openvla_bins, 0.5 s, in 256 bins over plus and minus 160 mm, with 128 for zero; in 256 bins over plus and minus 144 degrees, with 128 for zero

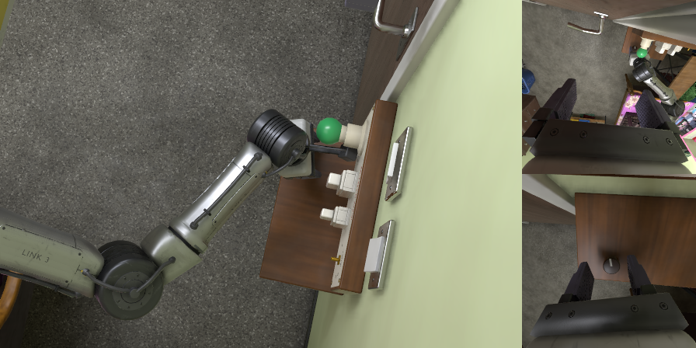R 88 -31 1361, 36 15 92, 2 98 -17, 55. L 136 -265 939, 1 17 99, -21 96 -17, 94. Camera 1393, -1 -17 -99

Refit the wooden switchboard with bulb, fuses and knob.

135 133 153 128 128 128 105 128 128 128 128 128 128 255
